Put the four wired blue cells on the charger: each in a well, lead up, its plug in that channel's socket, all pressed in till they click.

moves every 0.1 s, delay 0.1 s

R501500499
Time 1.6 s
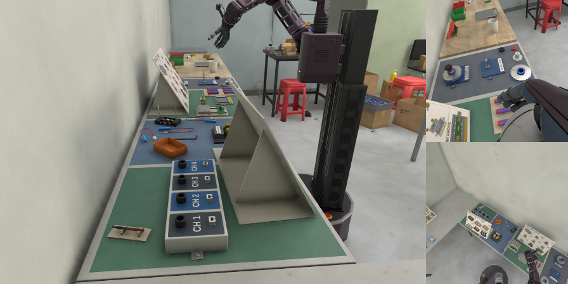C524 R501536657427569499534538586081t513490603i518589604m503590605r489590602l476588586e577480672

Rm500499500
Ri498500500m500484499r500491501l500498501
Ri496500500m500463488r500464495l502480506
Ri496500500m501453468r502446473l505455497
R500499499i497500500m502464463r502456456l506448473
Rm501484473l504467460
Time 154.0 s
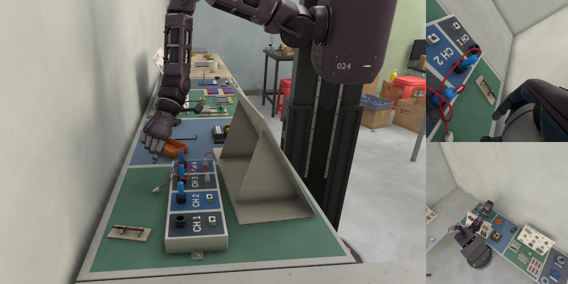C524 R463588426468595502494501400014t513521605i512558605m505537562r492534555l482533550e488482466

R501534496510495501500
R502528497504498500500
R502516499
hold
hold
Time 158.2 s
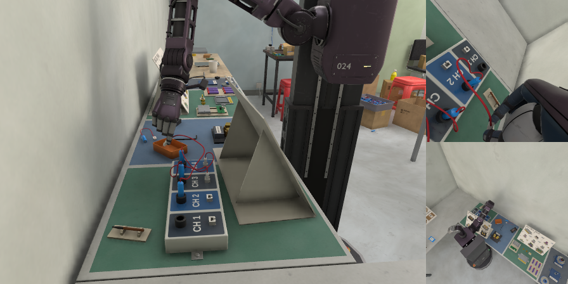C524 R473570428482598506500506400001t513530604i515549605m506538552r491536547l482535543e493468481

R509490500500499496500
R507494500500500497500
hold
Rt503514495
hold
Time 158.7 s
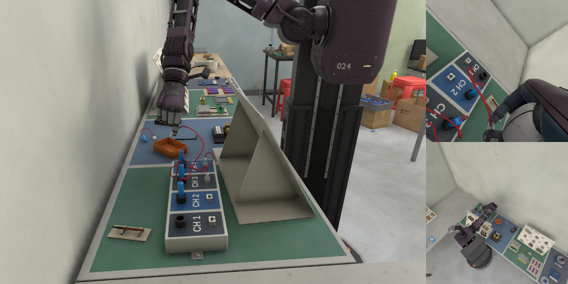C524 R476566428487599506501506400001t513530604i515549605m506538552r491536547l482535543e494469487

R501499499
R503499497499500499500
R510497489497500495500
R519498479495501490500
R529506468493501484500
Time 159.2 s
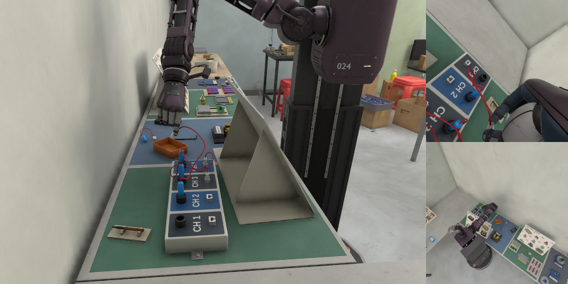C524 R478566426491600504501504400002t513530604i515549605m506538552r491536547l482535543e492472490

R536518460492501480500
R536531458495501479500
R532541460500501481500
R526545469505500486500
R518543478506500491500
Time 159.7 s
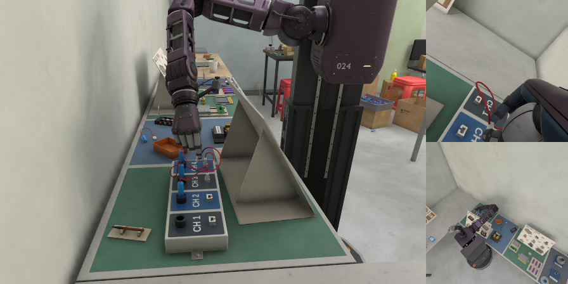C524 R496581406525597499499499400002t513530604i515549605m506538552r491536547l482535543e483497481

R511536488505501495500
R506528493503501498500
R503517497t501514495
hold
hold
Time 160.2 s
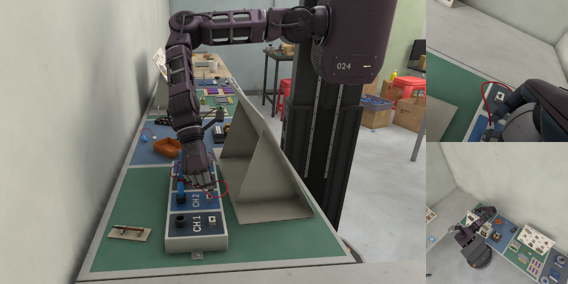C524 R499593402530595504498505400002t513530604i515549605m506538552r491536547l482535543e482511477

hold
R502500502501501503500t501512496i501488495
R503501504501501505500t501510497i501489496
R504501504500501507500t501509498i500491497
R504501504500500506500t501508497
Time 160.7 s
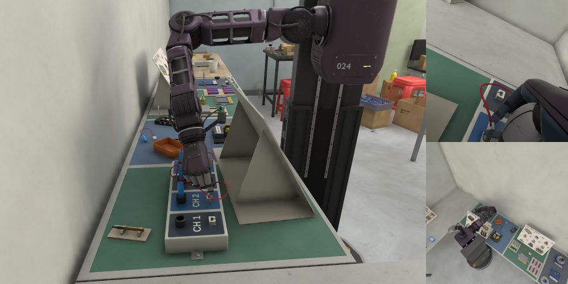C524 R499594403525597504497505400002t512529604i514549605m506538552r491536547l482535543e482510478

R503502502500500504500t501508498i501492498m500500501
R501503501r500500501
R500503500t501507498i501492498
R500503500l500500501
R499502500m500499501r500500501
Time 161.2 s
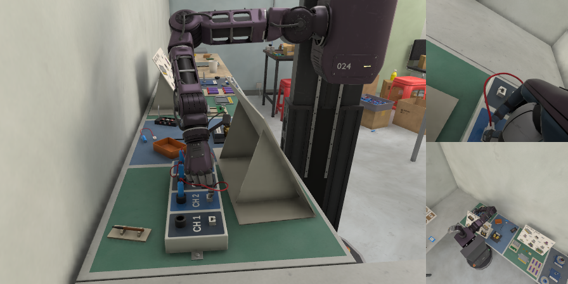C524 R499595404521598504497505400002t513529604i513550606m506538553r491536548l482535543e482510478

R497502500
R496501500
R497502500m500500501
R498502500
hold
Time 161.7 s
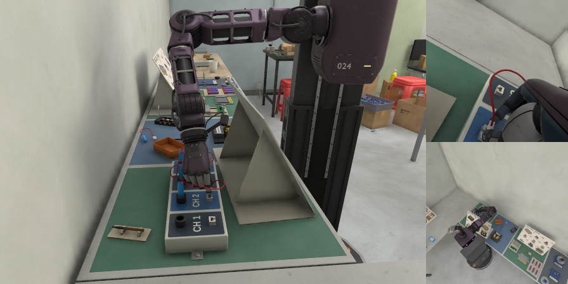C524 R498595404521598504497505400002t513529604i513549606m506537554r491536548l482535544e482511477

hold
hold
hold
R501501500500499500500t500512496i502488495m500500501r500500501l501499501
R501500500500498500500t501519493i503481492
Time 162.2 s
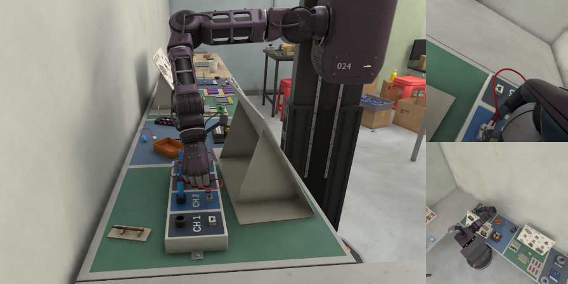C524 R497595404521598504497505400002t513529604i513549606m506537555r491536548l482535544e482510478

R500500499500496500500t502522492i504479491m500500499r500500499l500500499
R500500499500494500500i502479490
R501501499
R501502500m500501499r500501499
R501503501497503501500
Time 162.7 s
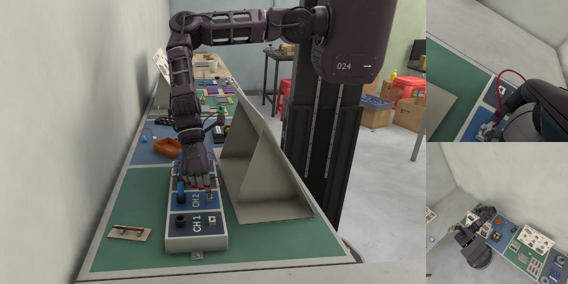C524 R497595404521598505503505400001t511529605i513548605m506537554r492536548l482535543e482511477

R501503502494506501500
R502503503492507500500
hold
R502503500501500500500
R501503498506496500500
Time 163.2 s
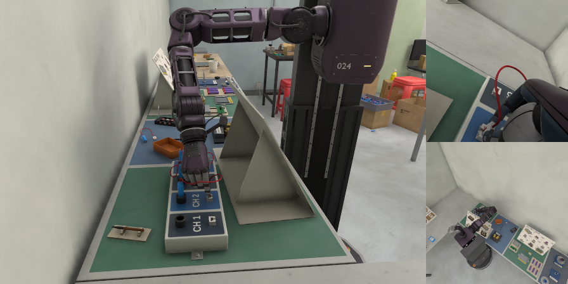C524 R497595404521598495496496400002t512529605i513548605m506538553r492536547l482535543e482509478

R501503498508494500500
R501503498508493500500
R501503498506493500500
R500503500502494500500
R500503501498497500500
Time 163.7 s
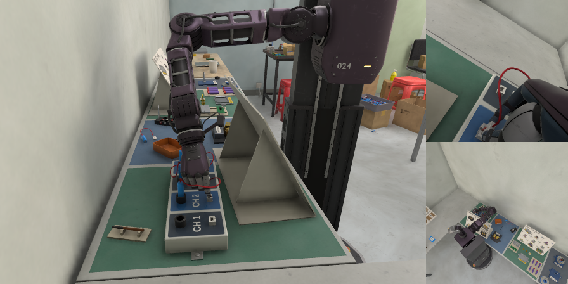C524 R497595403520598508506507400002t513529605i513547605m506538553r492536547l482535543e482513477

R501503501498502500500
R502503501500504500500
R502503501501503500500
hold
R502503501500501500500
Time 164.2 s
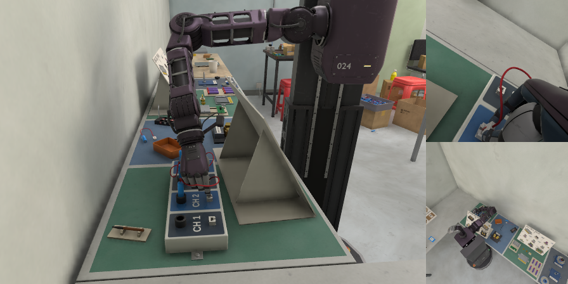C524 R497595404521598505504505400002t513529605i513547605m506538553r492536547l482535543e482512477

hold
hold
R503503500499495500500
R504504501498491500500
R505504501498488500500
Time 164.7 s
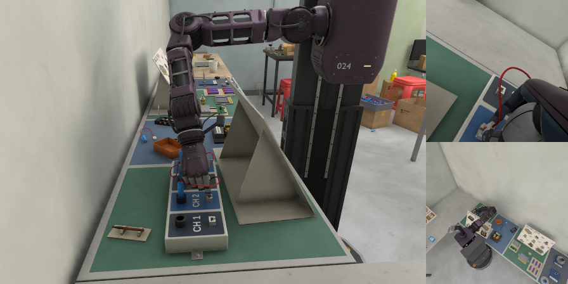C524 R497595404521598504509503400002t513529605i513547605m506538553r492536547l482535543e482512477

R505505501499490500500
R503505500501498500500
R502505500504507500500
R500504499505512501500
R498504499505513501500
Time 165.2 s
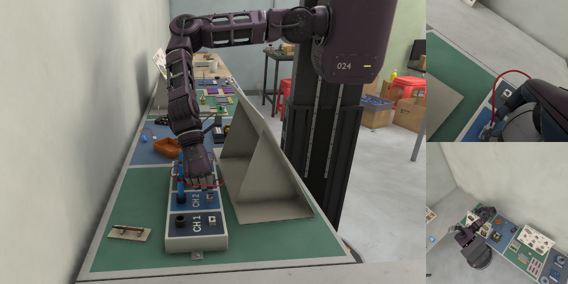C524 R498596404520598506510504401002t514528605i513547605m506538553r492536547l482535543e482513477

R496504500502511500500
R497504501500507500500
R500504501499499500500
R503503501500493500500
R503503500500493500500
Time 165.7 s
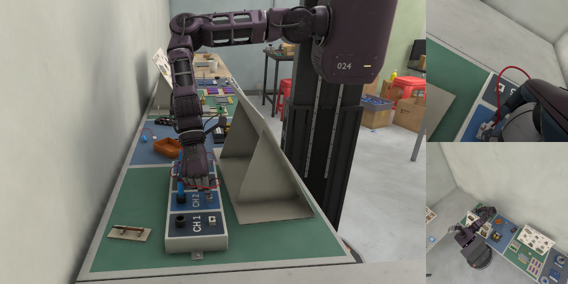C524 R497596404521598506501506400002t514528605i513547605m506538553r492536547l482535543e482512477

hold
hold
hold
R502504501500498500500t503532484i506472484
R502505501500497500500t504536480i507469480
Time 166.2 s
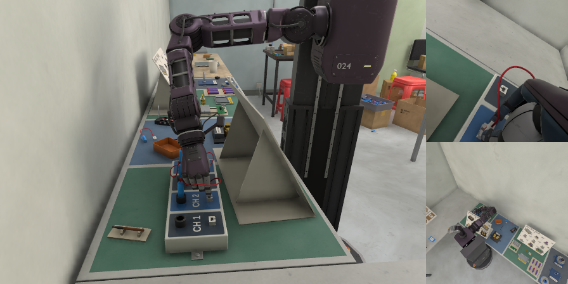C524 R497596403520598506505505400002t514528605i513547605m506538553r492536547l482535543e482513477

R502506501501496500500i507468480
R501506501501497500500t504536480m500500499
R501507501
R501508501
R502508501
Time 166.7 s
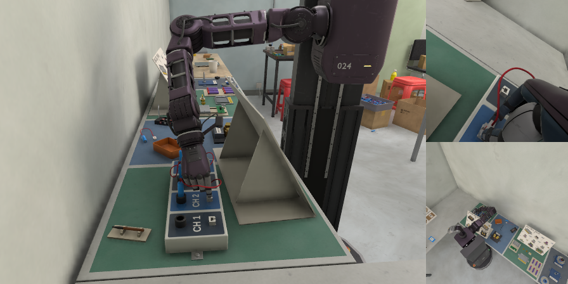C524 R497596404520598507510505401001t514529605i514548605m506538552r492536547l482535543e482514477

R502507500
R502506501
R501506501
hold
hold
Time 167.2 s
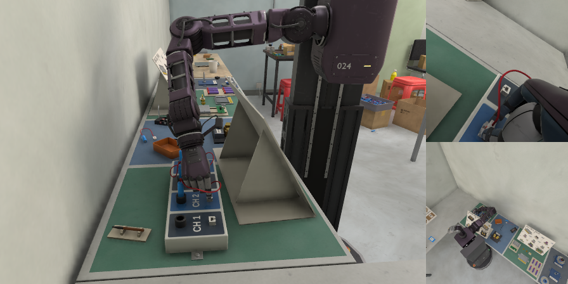C524 R497597404520598507510505401001t514529605i514548605m506538552r492536547l482535543e482514477

hold
R501502500t503532483i506470482m500500501
R501499500t501517492i503485492m500498503r500500501l500500502
R501498500t499498499i500503499m500499505r500499504l501498506
R501497500t498491500i498510500m500499505r500498505l500499504
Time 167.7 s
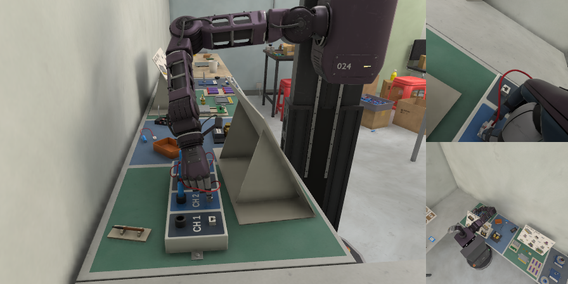C524 R497597404520598508510506401002t514529604i515549605m506537555r492536549l482534545e482514477

R502492500t498490500i498511500m499500505
R501486500i498509501m499500505l500500501
R500479499t500497500i500503500r500500502
R499474499m500500502l501500501
R499474498t500501500i500498500r500500502l501500501
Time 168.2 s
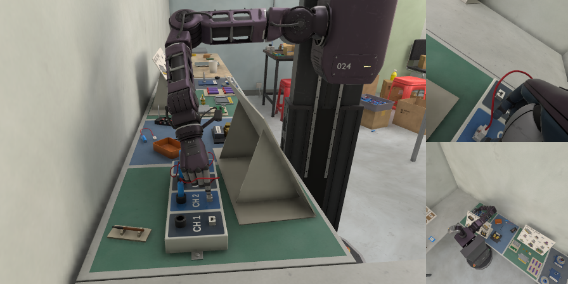C524 R497589404520598508510506401016t512520604i513559605m505536562r492534553l482533548e482507478

R499478499l500500501
R500487499l500500501
Rr500499501
hold
hold
R502486500
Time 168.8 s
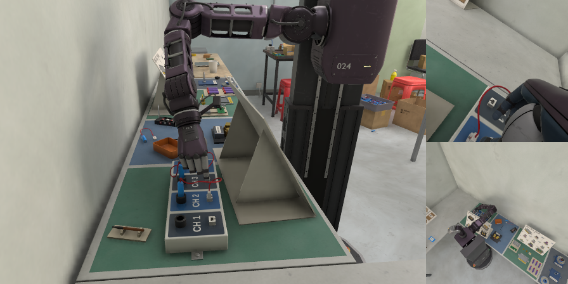C524 R496583403520598508510506401014t512520604i513558605m505536562r492534555l482533550e482503478

R505471501499501500500
R515457505499503499500
R525455509499505498500
R532460515498510496500
R532472519497514493500
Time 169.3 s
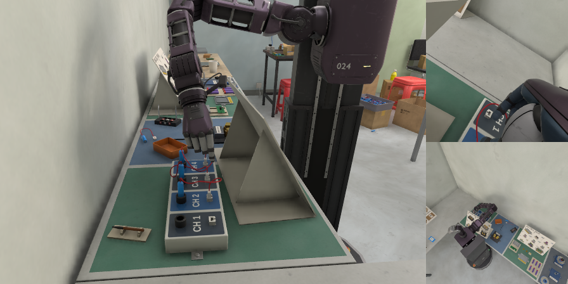C524 R502567406522597505505504400014t512520604i513558605m505536562r492533555l482533550e486483482

R524487520497516491500
R511500520497518491500
R488514519496521490500
R468523517496523490500
R460525513496518491500
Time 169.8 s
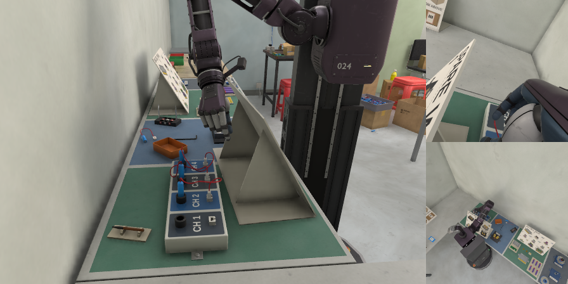C524 R506565415535593490474500404014t512520604i513558605m505536562r492533555l482533550e492471480

R462523509498513495500
R468519503499509497500
R473515501500507498500
R478511500500505499500
R483509500500503499500
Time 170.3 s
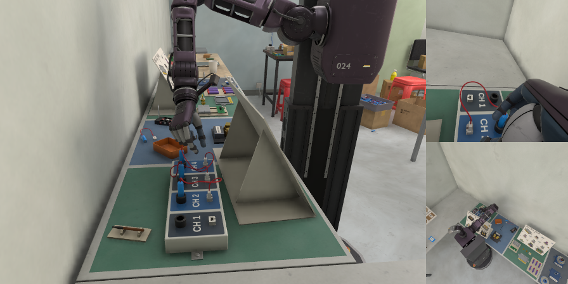C524 R489574418541589480456500410014t512520604i513558605m505536562r492533555l482533550e487482486

R490505500
hold
hold
hold
B501500498
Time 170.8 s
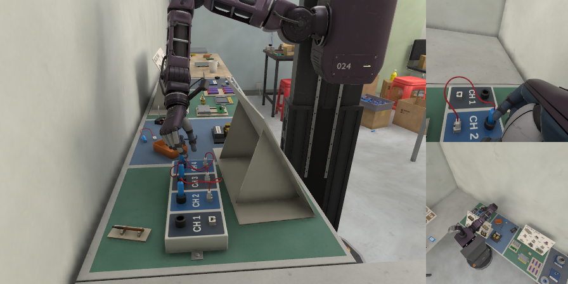C524 R486576418541589479454500411014t512520604i513558605m505536562r492533555l482533550e487483484

B503501491
B506501481
B510502471
B514503462
B517503452
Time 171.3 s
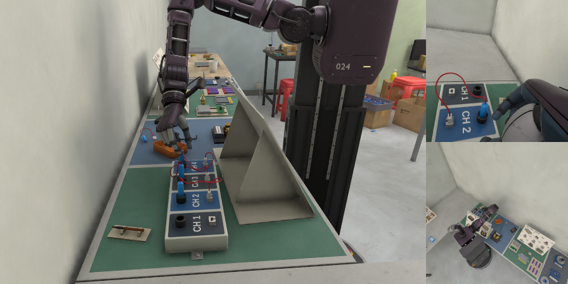C524 R480576424539589475447500415014t512520604i513558605m505536562r492533555l482533550e487483489

B520503444
B522504437
B524504431
B526504425
B527504422
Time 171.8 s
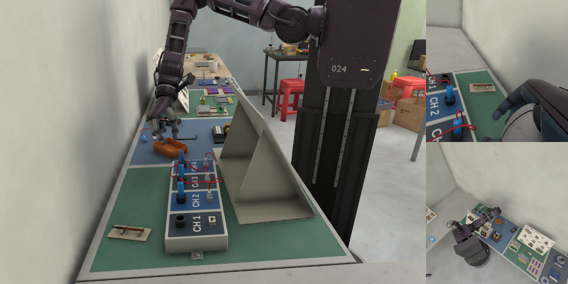C524 R468576442532589467428500430014t512520604i513558605m505536562r492533555l482533550e490483504

B528504419
B529504416
B529504417
B529504418
B528504422
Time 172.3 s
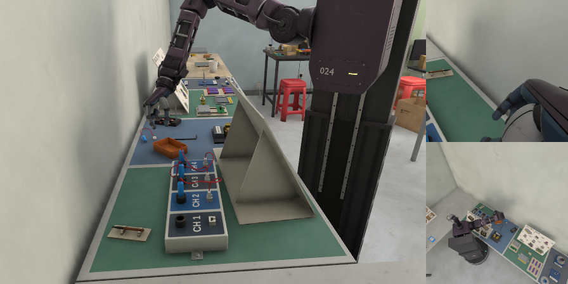C524 R458576471519589458410500457014t512520604i513558605m505536562r492533555l482533550e498483522

B526504424
B524504429
B522504436
B521504442
B518503450
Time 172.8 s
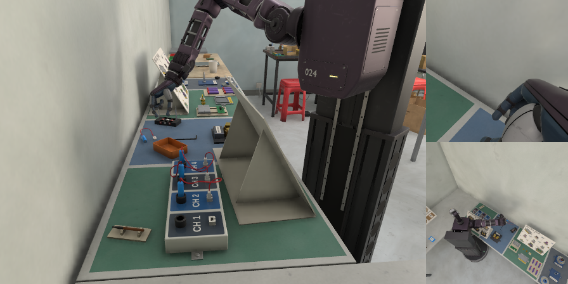C524 R458576492510589455402500478014t512520604i513558605m505536562r492533555l482533550e509483534

B515503458
B511502468
B507501478
B504501488
hold
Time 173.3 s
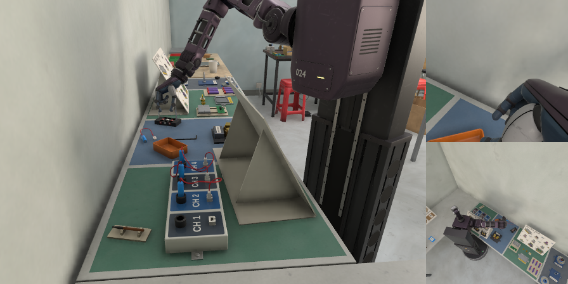C524 R459576502505589454401500489014t512520604i513558605m505536562r492533555l482533550e515483538

hold
hold
hold
R493507510499502500500
R485514522499505500500
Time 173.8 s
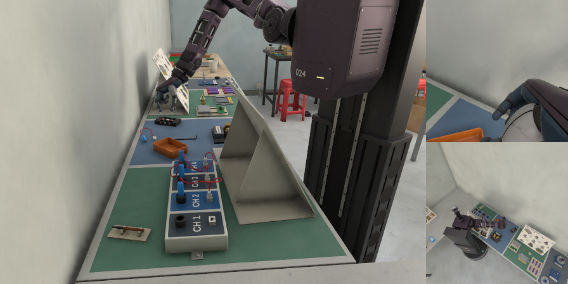C524 R458577503504589454401500490014t512520604i513558605m505536562r492533555l482533550e514484538

R475522535498507500500
R468526542498508500500
R466529542498507500500
R468529536498506500500
R473525527
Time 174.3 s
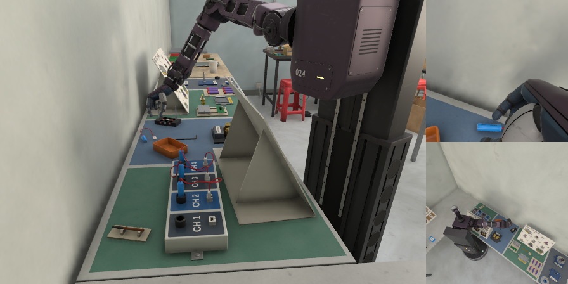C524 R444590521500587450400500500014t512520604i513558605m505536562r492533555l482533550e506500537

R478521519500503501500
R484516512
R488514506
R490513502
R491513498
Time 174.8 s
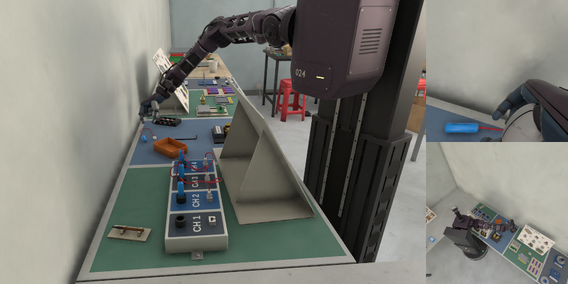C524 R435598528498586450400500503014t512520604i513558605m505536562r492533555l482533550e509519538

R493515494501501500500
R495515490
R497510492
R499503496500500500500
hold
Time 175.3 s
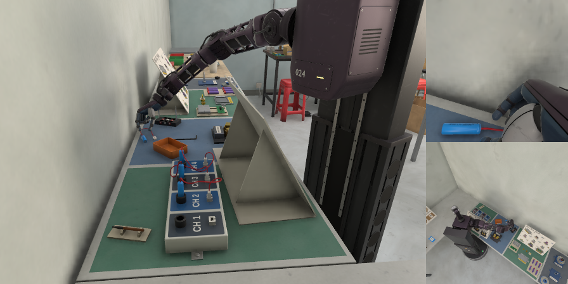C524 R433604525498587450400500503014t512520604i513558605m505536562r492533555l482533550e508527536

hold
hold
R501502487
R501506476
R501513478
R500516488
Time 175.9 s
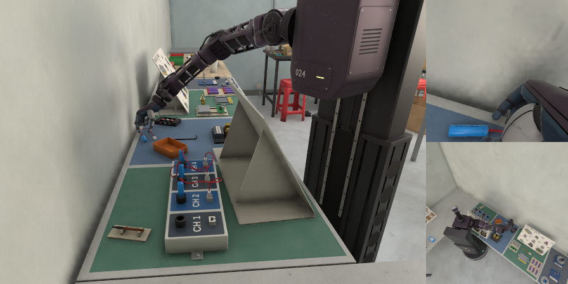C524 R433607519498587450400500503014t512520604i513558605m505536562r492533555l482533550e508528536

R501513496
R501505498
hold
hold
Rt500504500i500495500
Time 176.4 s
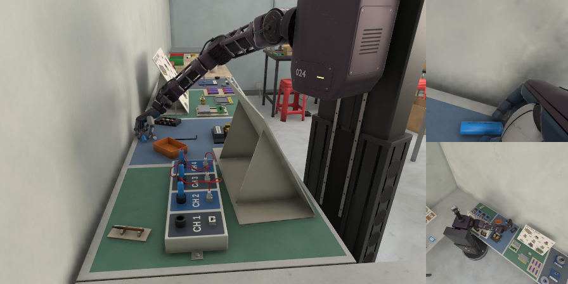C524 R433610518498587450400500504014t513521604i513558605m505536562r492533555l482533550e508531535

hold
Ri500495500
Rt499503501i500494500
R501501499500500500500t499503501i500494500
Rt499504500i500493500
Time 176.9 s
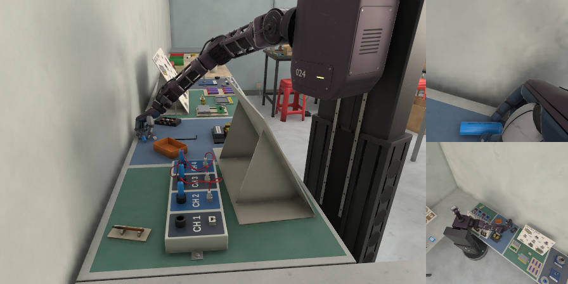C524 R433609518498587450400500504007t513525605i513552606m505536562r492533555l482533550e508531535

R501502499t499502499i500497499
Rt500509497i501491497r500500499
Rt501516495i503485494m500500497r500500498l500500498
Rt501520493i503483493r500500497l501500498
R501499499
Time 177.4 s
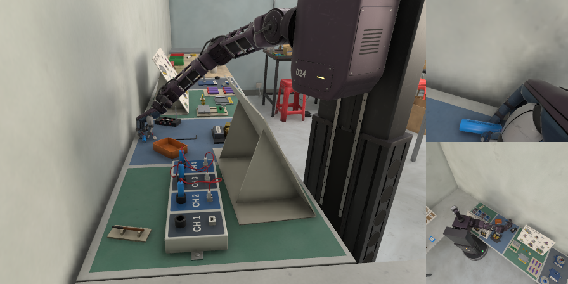C524 R433610518498586450400500504004t514527604i513549605m505537560r492533553l482533548e508531535

R502486496m500500497r500500498l501501498
R503471494t500516495i503486495r500500498l500500498
R504461491t500511497i502492497m500500497r500500498l500500498
R506460487t500513496i502490496m500500497r500500498l500500498
R507462484t501514495i501488495r500500498
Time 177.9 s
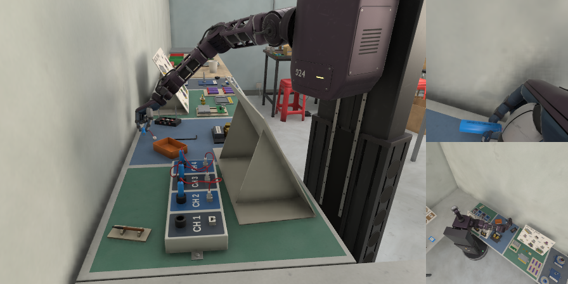C524 R434597515498587450400500504004t513527605i514549605m505537556r492533550l482534545e508516538

R507463482500499500500t501516495i501486495m500500498r500500498l500501498
R510456477498497502500t502518494i502484494m500501498r500501498
R514450470496495505500t502516495i502486495
R517447465494492508500t501513495i502487495l500501499
R518448461492489511500t502515494i502485494m500500499r500501499
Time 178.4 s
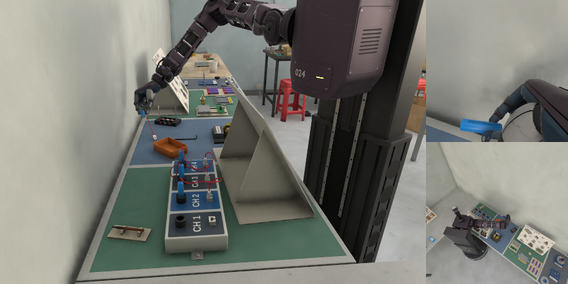C524 R439575503496584447400494498004t513527604i514550605m505538553r492534548l482535543e510493538

R519450458490485514500t501517494i502484494
R519453455489483516500t502518493i503483493
R520455453488481519500r499501500
R520457451488480521500
R520460450488480524500
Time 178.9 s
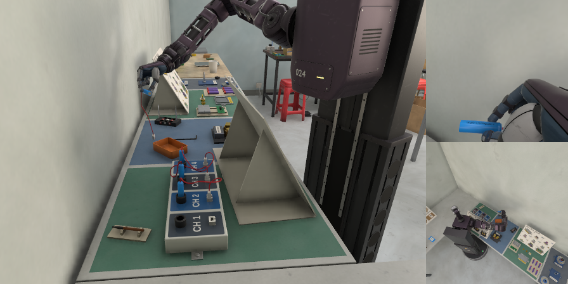C524 R448551481490572431411463474003t513528604i517549605m505538553r491535547l482535543e519489542

R520463449488480525500
R520467449489480526500
R520470450491480527500
R520474450492482528500t504517494
R520476449493482529500
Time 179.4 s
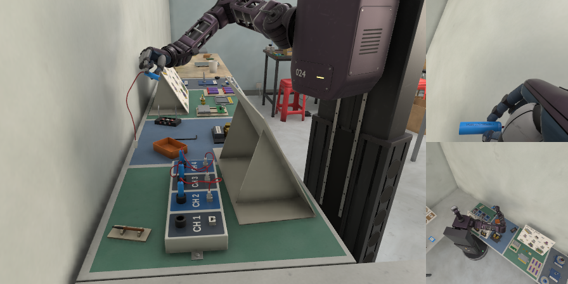C524 R458534456487554417449425459003t513528604i517549606m505538553r491536547l482535543e516498542

R520479449494483530500
R519481449495484530500
R520483448497485530500t504518493r500501499
R521486447499485531500
R521489446501486531500
